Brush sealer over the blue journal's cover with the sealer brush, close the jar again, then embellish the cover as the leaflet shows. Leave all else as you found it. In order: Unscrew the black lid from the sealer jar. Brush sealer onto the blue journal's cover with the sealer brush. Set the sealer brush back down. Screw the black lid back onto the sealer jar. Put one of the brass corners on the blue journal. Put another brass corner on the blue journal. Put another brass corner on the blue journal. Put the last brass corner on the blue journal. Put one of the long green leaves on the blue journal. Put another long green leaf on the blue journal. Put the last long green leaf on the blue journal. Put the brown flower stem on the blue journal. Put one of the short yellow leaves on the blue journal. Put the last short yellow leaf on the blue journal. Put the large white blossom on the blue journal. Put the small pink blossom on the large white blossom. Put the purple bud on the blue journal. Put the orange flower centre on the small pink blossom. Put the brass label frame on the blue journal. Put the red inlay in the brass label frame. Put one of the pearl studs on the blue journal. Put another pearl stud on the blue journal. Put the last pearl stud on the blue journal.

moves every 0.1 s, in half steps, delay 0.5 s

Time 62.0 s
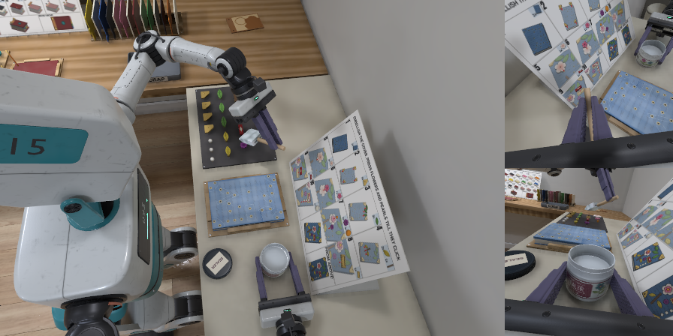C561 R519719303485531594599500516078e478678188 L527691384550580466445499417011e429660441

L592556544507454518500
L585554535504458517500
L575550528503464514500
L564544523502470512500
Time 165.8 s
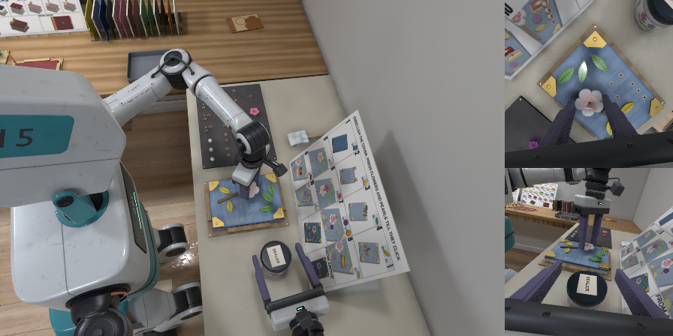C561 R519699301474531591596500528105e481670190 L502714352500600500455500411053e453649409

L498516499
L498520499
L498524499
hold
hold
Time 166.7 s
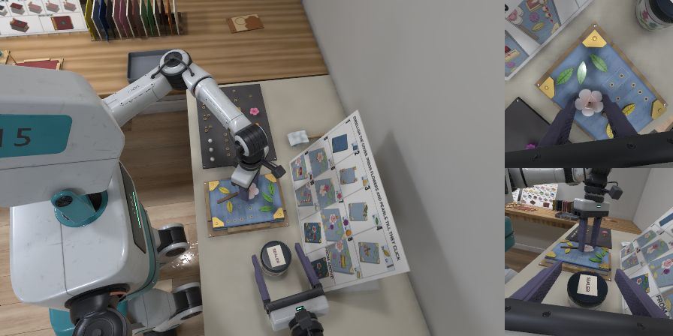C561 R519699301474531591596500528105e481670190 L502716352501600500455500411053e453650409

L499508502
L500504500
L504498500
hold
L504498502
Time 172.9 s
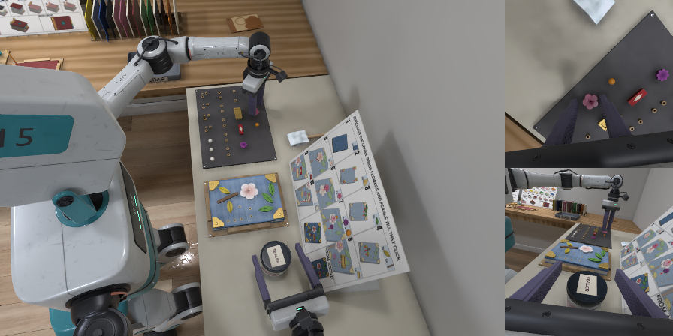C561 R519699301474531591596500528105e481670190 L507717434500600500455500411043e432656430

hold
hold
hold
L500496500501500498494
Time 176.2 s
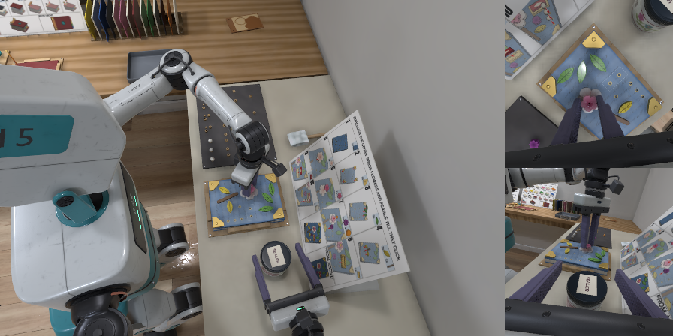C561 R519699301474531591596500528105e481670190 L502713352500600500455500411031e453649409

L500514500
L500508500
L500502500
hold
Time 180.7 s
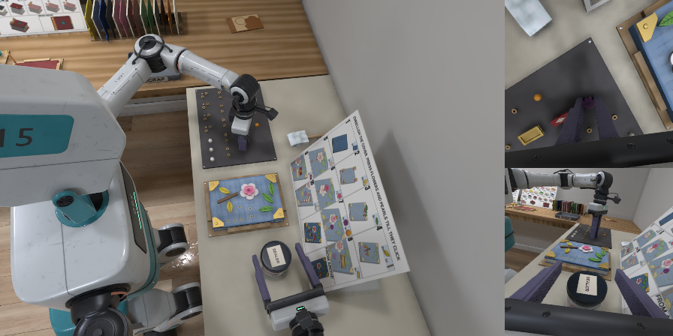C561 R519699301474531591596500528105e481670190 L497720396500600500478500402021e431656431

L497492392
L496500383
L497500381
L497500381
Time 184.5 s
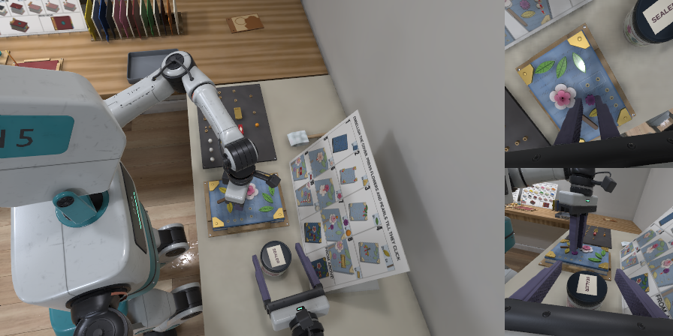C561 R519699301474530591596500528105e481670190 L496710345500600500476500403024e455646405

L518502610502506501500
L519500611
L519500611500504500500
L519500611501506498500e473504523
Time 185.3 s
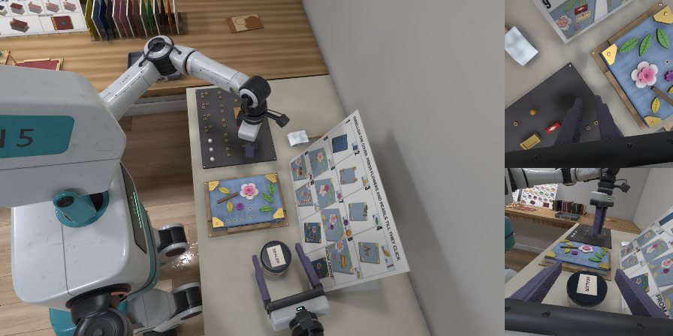C561 R519699301474531591596500528105e481670190 L504710390499600499469499405024e438651425

L507532544503502499500
L504532517
L503520503
hold
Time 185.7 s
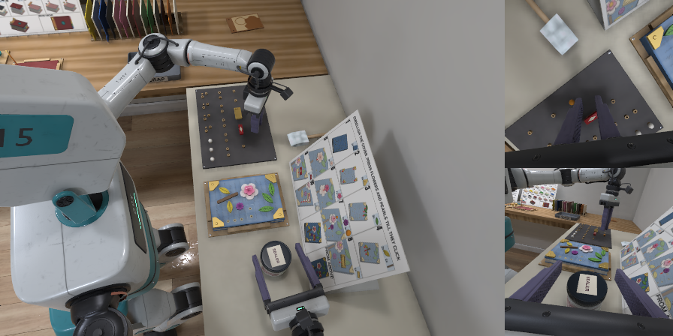C561 R519699301474531591596500528105e481670190 L508711415499600499465499406024e435653427

hold
hold
L496508498
L494516499
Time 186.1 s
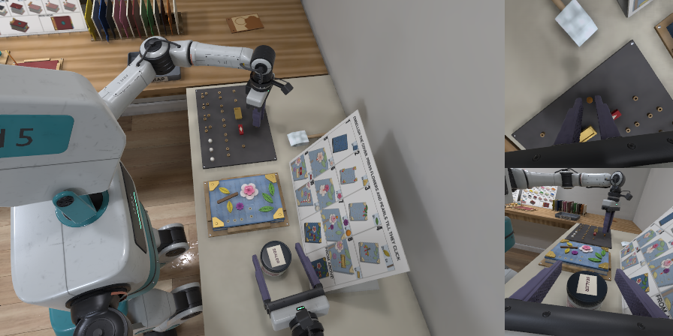C561 R519699301474531591596500528105e481670190 L509717419500600500465500406024e435655428

L496518500
L498516499500500500484
L500510500
hold
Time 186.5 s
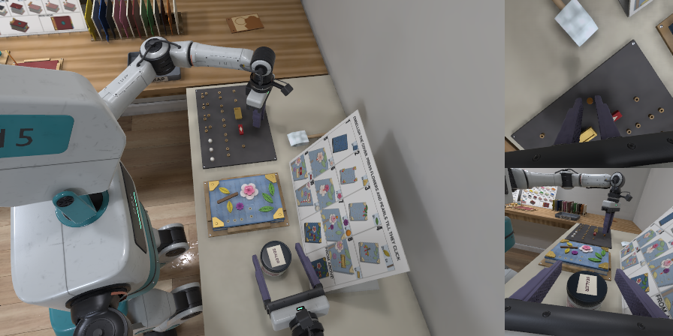C561 R519699301474531591596500528105e481670190 L509717418500600500465500406024e435656428

hold
L500496500
L500476500
L499454497500500500497
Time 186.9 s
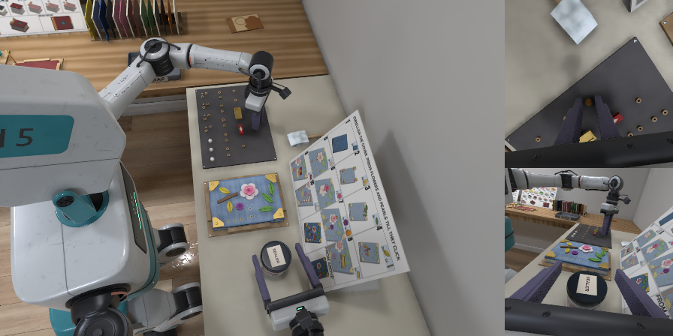C561 R519699301474531591596500528105e481670190 L508721418500600500465500406014e434657429

L499444487
L497444471500500500497
L495462437
L490484402
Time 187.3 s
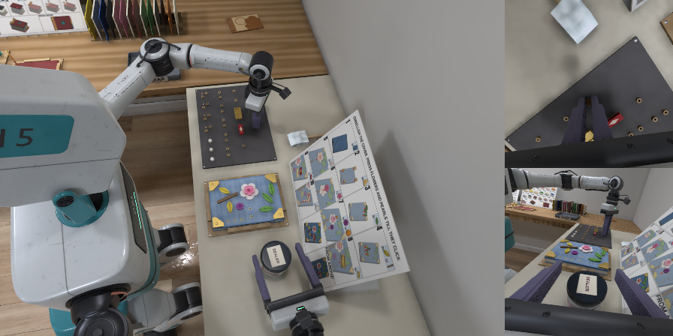C561 R519699301474531591596500528105e481670190 L509718419500600500465500406011e434656429

L490496387
L489498384e525486478
L490500382e530484472
L488500382
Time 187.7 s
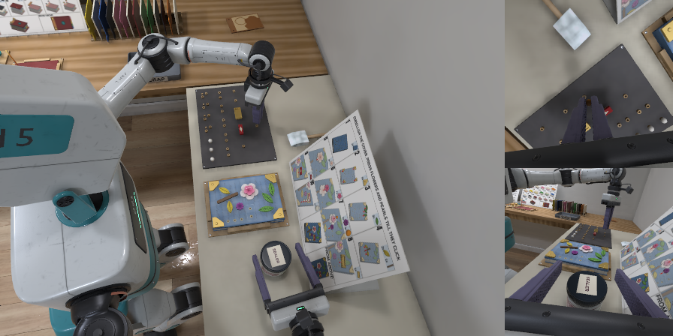C561 R519699301474531591596500528105e481670190 L508708411500600500465500406011e435652427

L488500382
L490500382
L490502391
L490504406
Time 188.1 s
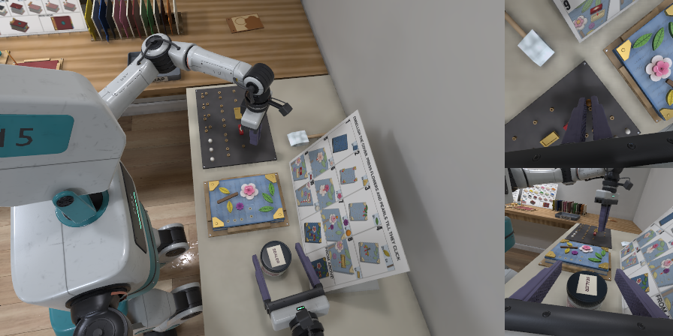C561 R519699301473531591596500528105e481670190 L505707386500600501465501406011e441649422

L494514439
L496524468
L498520488
hold
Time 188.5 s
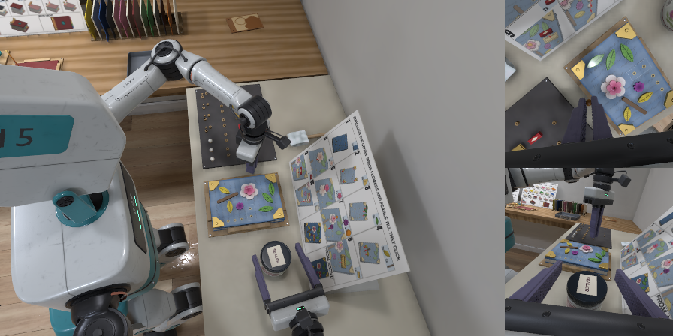C561 R519699301474531591596500528105e481670190 L503707358500600501465501406011e450647412

hold
hold
L502508501
L502518501
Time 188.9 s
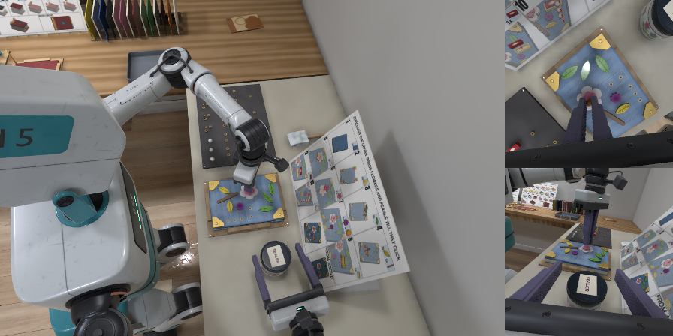C561 R519699301474531591596500528105e481670190 L502711351500600501465501406011e453648408

L500520500
L500518500
hold
L502514501499500502500
L502508501
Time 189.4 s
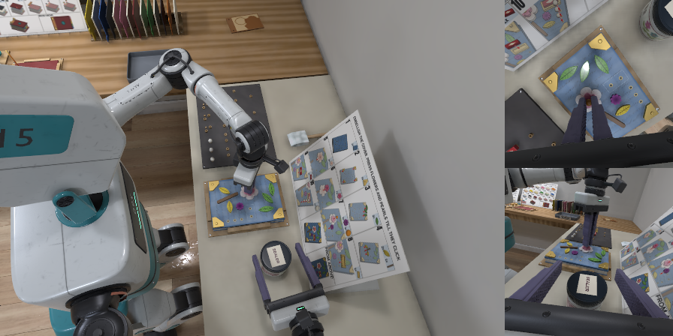C561 R519699301474531591596500528105e481670190 L502713351500600500465500406011e453649408

L502504501
L502502501
hold
hold
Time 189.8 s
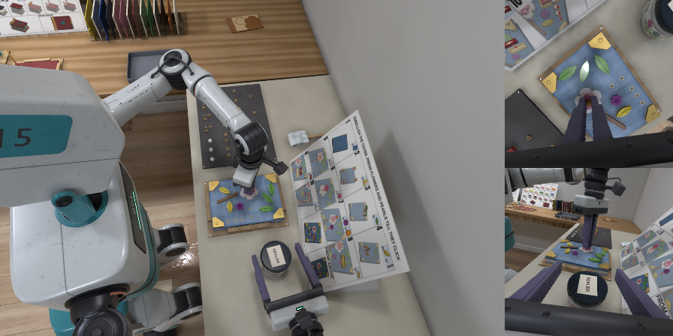C561 R519699301474531591596500528105e481670190 L502713351500600500465500406011e453649409

L502502501500500500507
hold
hold
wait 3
L498488504
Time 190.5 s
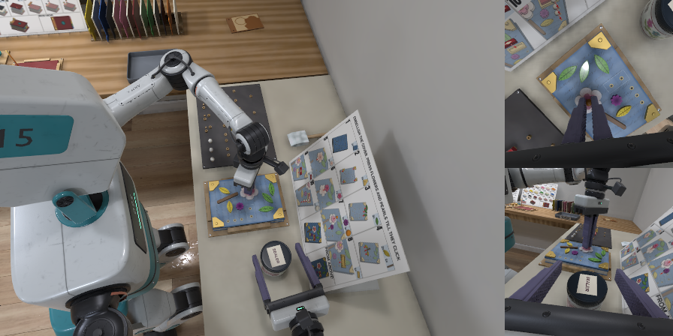C561 R519699301474531591596500528105e481670190 L502713351499600500465500406011e453649408

L498466510500504500500
L497462538500516500517
L490478578500532500500
L486494607498542499500
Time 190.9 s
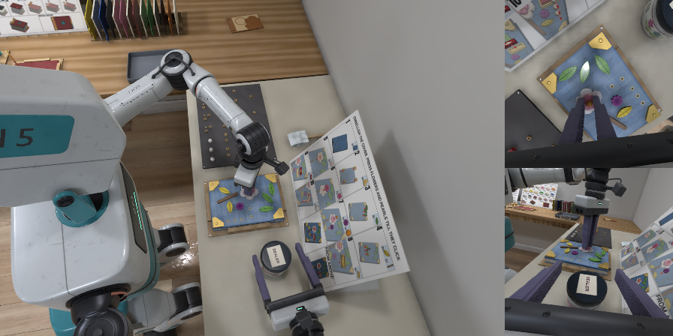C561 R519699301474531591596500528105e481670190 L502714352499600500465500406018e453650408

L485500620500546500500e436510566
L483500624500548500500
L483500624500550500500
L483502624502550501500
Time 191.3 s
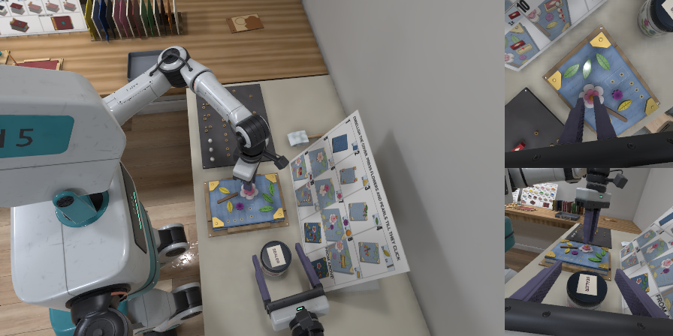C561 R519699301474530591596500528105e481670190 L501708358500600500457500410018e449648414

L485500624502550501500
L484498622502550501500
L484500622503548499500
L485510609501544498500
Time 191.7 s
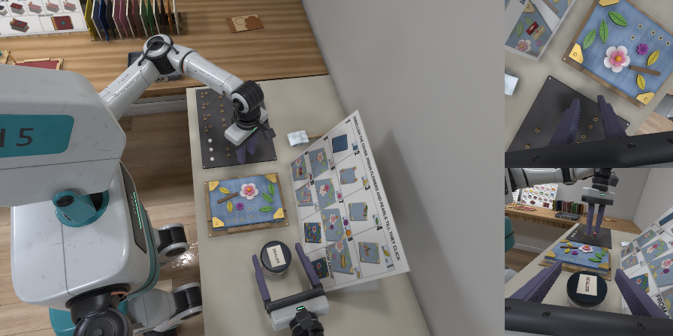C561 R519699301474530591596500528105e481670190 L498707384500600499428499430035e435651427

L488526588502536501500e470508513
L493538556502522501500
L499542523502510501500
L499534506
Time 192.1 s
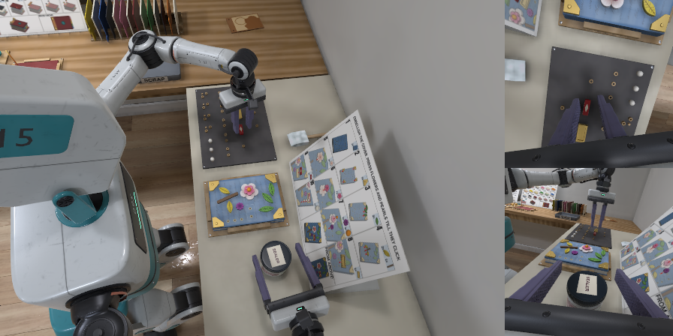C561 R519699301474531591596500528105e481670190 L494707414500600500406500466035e423655435

L502516501
L500504500
hold
hold
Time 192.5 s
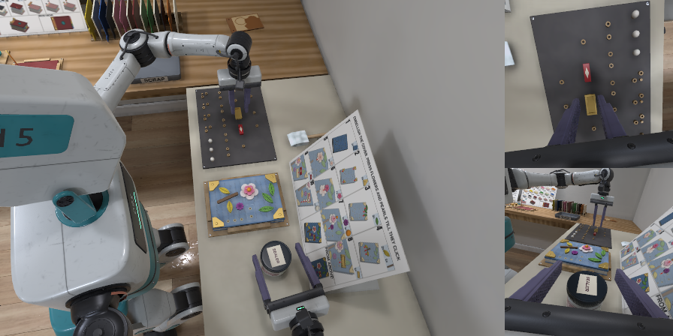C561 R519699301474531591596500528105e481670190 L493713427500600499401500483035e419657437

L496506498
L494514498
L496518498
L500516500500502500483
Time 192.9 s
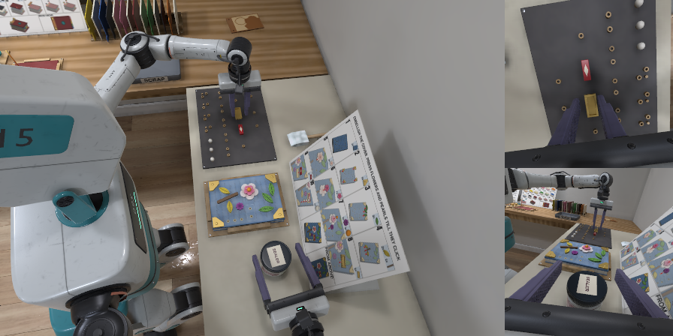C561 R519699301474531591596500528105e481670190 L493717428499600500401499484035e419658437

L500510500
hold
hold
hold
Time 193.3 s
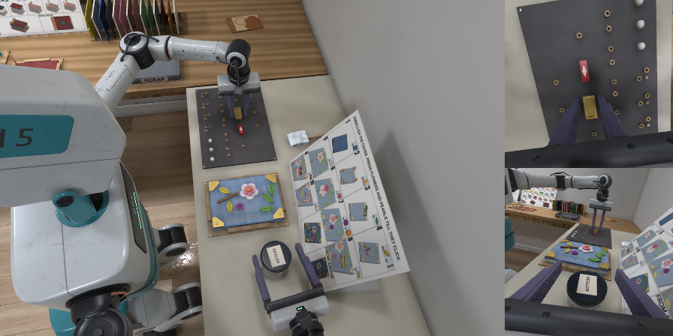C561 R519699301474531591596500528105e481670190 L492719427499600500401499484035e418659437

hold
L500494500
L500476500500500500493
L501456498
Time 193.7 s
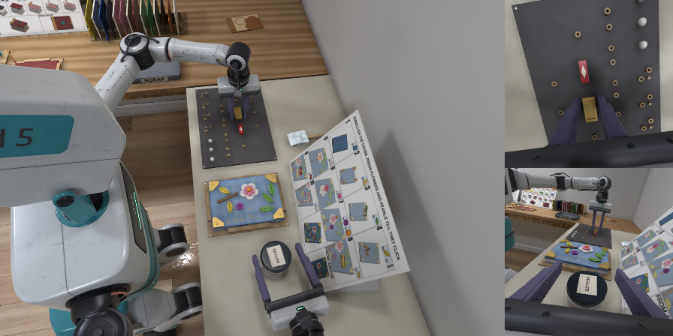C561 R519699301474531591596500528105e481670190 L492721427499600500401499485024e418660437

L503444488500500500504
L504446471
L507462438
L512484407
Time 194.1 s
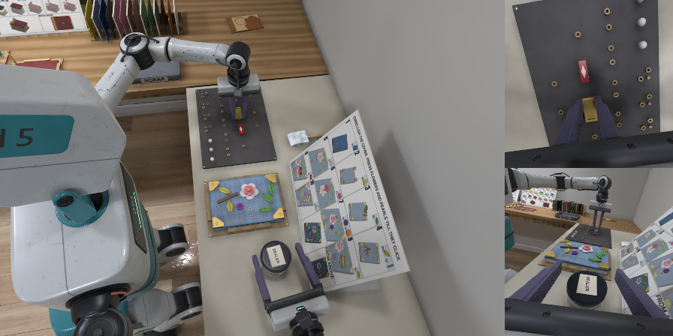C561 R519699301474531591596500528105e481670190 L492717427499600500401499485023e418659437

L515496389500500500500
L515500385e543488477
L514500386e547488472
L514500386e552488466
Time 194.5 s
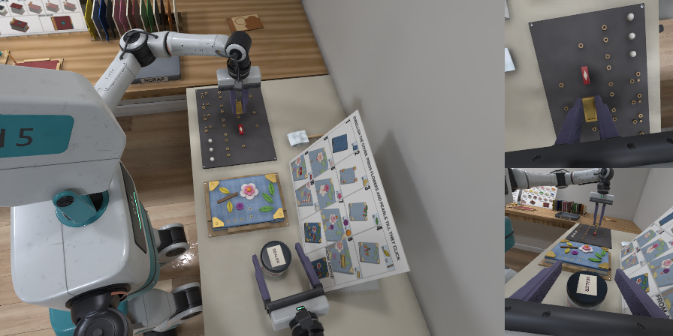C561 R519699301474531591596500528105e481670190 L493708420500600500401500484023e421655436

L515500385
L515500385
L515498385498500499500
L514500386
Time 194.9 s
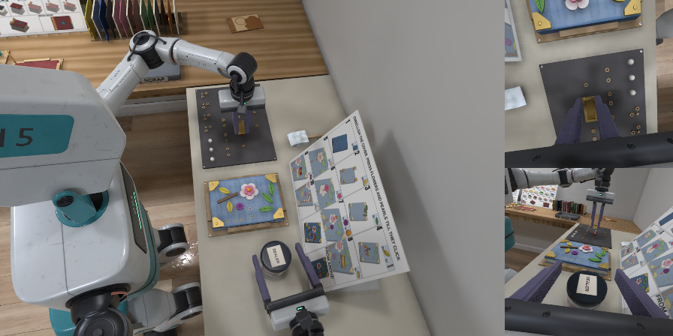C561 R519699301474531591596500528105e481670190 L496707393500600501401500484023e431653430

L514500386
L514500386
L515500389
L515502395
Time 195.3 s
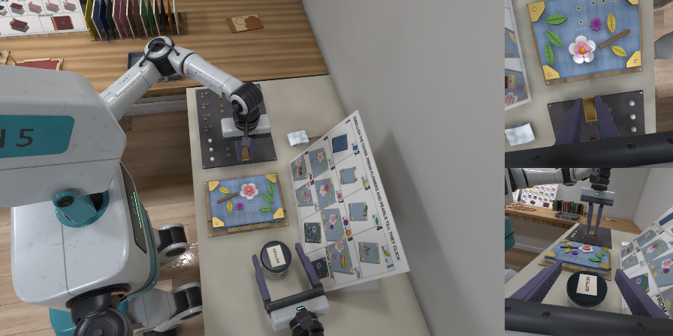C561 R519699301474531591596500528105e481670190 L499707370500600501401500484023e444650420

L512510416e531492439
L508520440e521500457
L505530469
L502534490
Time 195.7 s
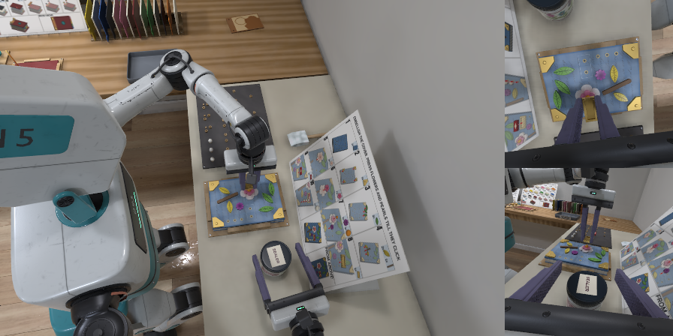C561 R519699301474531591596500528105e481670190 L502707345499600501401499484023e456649404

L499522497
L500506500
hold
hold
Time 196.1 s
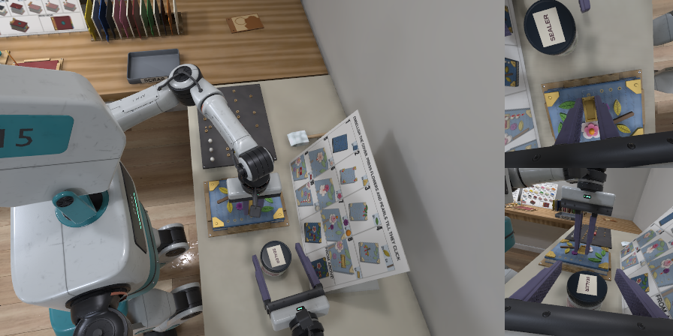C561 R519699301474531591596500528105e481670190 L504712332500600500401500484023e462649393

hold
L500506500
L500512500
L500514500
L500510500
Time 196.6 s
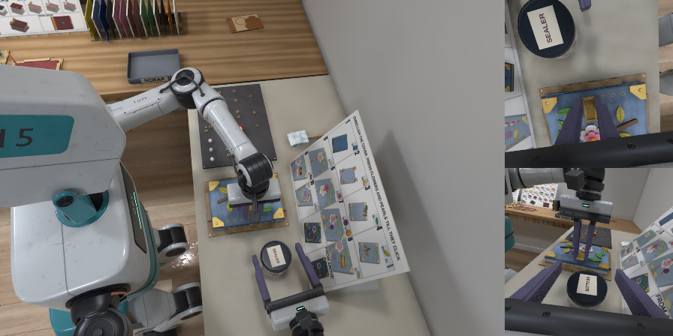C561 R519699301474531591596500528105e481670190 L504714331500600500401500484023e462651394

L500508500
hold
hold
L500502500500500500515
L500502500500500500506
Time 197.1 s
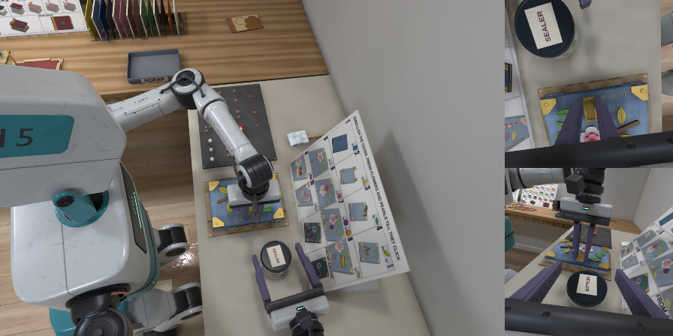C561 R519699301474531591596500528105e481670190 L504716331500600500401500484023e462652394

hold
hold
hold
hold
L500486500
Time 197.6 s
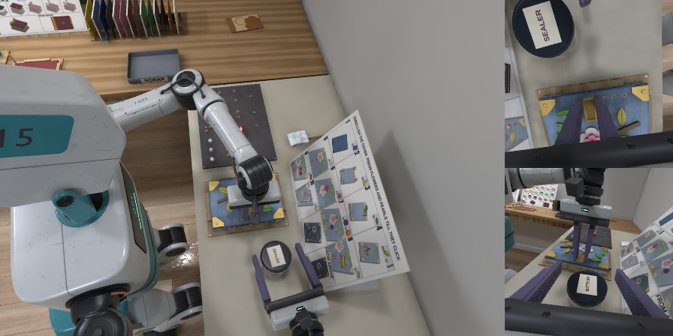C561 R519699301474531591596500528105e481670190 L504717331500600500401500484025e462652393

L500464500
L498454514500500500496
L495460541
L492472575
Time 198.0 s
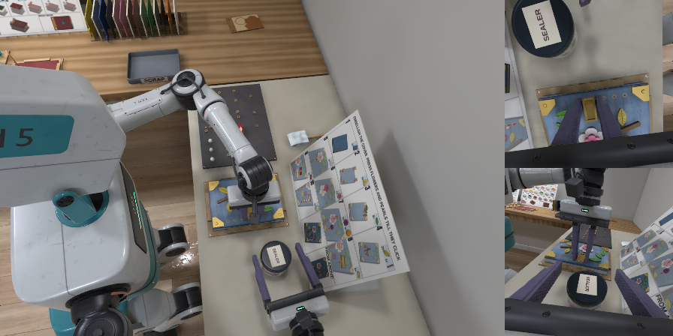C561 R519699301474531591596500528105e481670190 L504717331500600500401500484029e462652394

L489488600
L487498614
L486500618
L487500616
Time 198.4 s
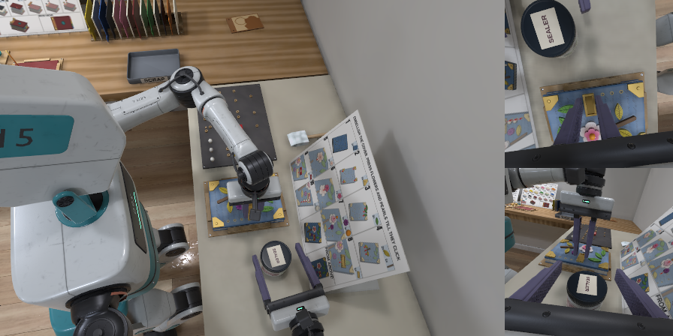C561 R519699301474530591596500528105e481670190 L504710334500600500401500484025e460648396

L487500616
L486500618
L486500618e439504550
L487500616
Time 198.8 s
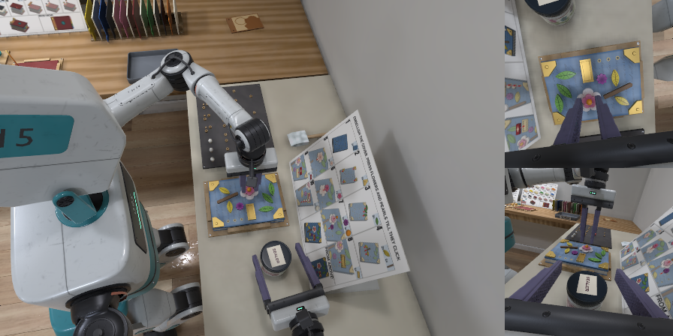C561 R519699301474531591596500528105e481670190 L501707356500600500401500484025e450650414

L487500616
L488510608
L490522589
L493532560
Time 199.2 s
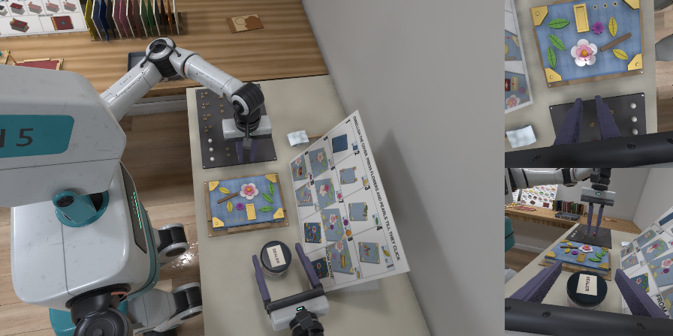C561 R519699301474531591596500528105e481670190 L498707385500600500401500484025e436652426

L498538530
L499532508
hold
hold
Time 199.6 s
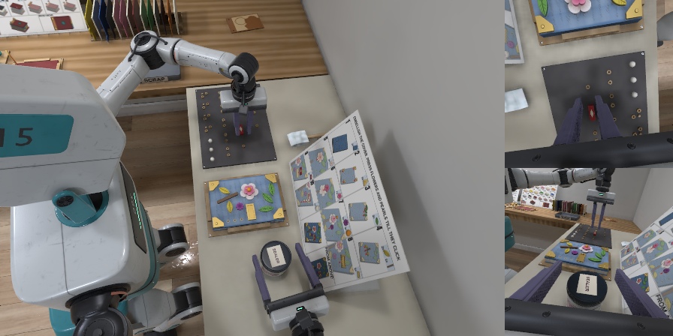C561 R519699301474531591596500528105e481670190 L496709406500600499401500484025e426655433

L500500500
hold
L500504500
L496512498
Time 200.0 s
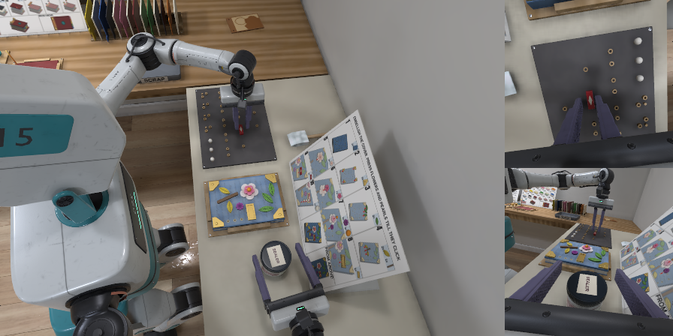C561 R519699301474531591596500528105e481670190 L495716412500600500401499484025e424658435

L496518500
L497516501
L500512500500500500484
hold
hold
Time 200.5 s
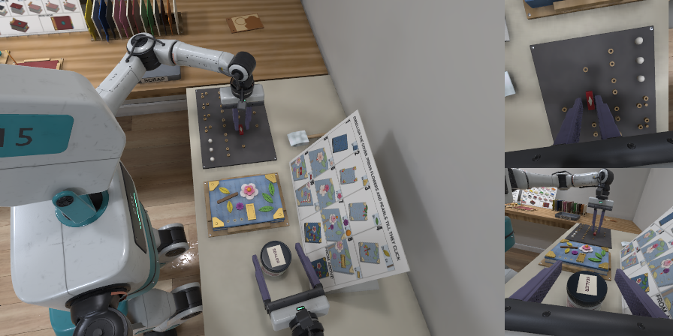C561 R519699301474531591596500528105e481670190 L495716412500600500401500484025e424658435

hold
hold
hold
L500488500500500500495
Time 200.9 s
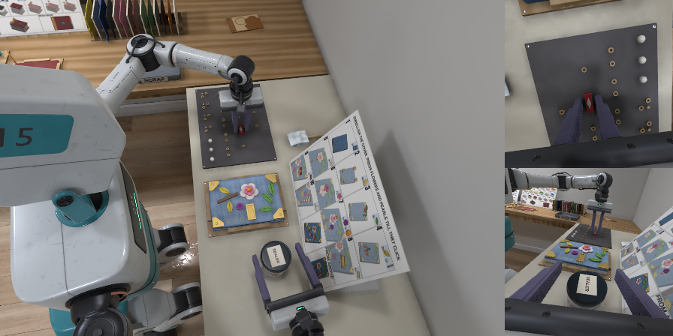C561 R519699301474531591596500528105e481670190 L494719412500600500401500484025e424659435

L500466500500500500504
L500450489
L504446471
L508458442e522470484
L510478411e536478477
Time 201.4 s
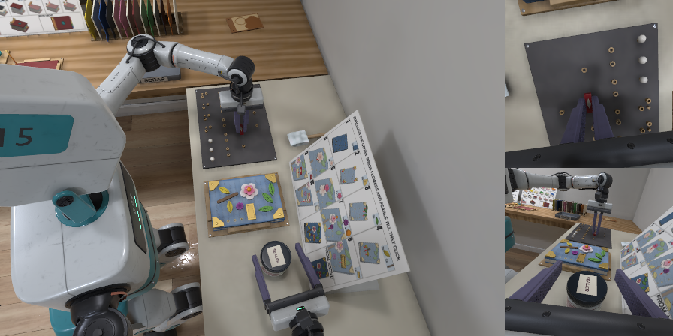C561 R519699301474531591596500528105e481670190 L494719412500600500401500484013e424659435

L515494391e548488471
L515502385
L513500384498500499500
L513500384
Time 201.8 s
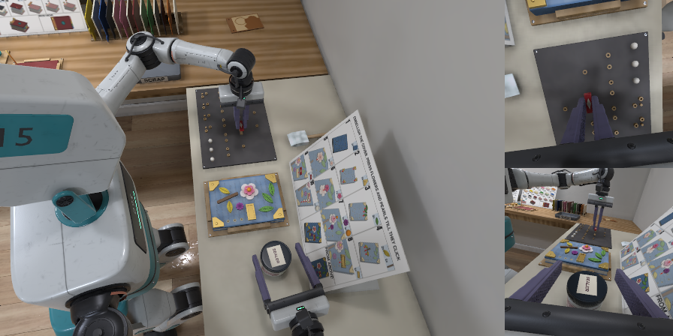C561 R519699301474531591596500528105e481670190 L495709407500600500401500484013e427654433

L515500385
L515500385
L515500385
L514500386e552486426
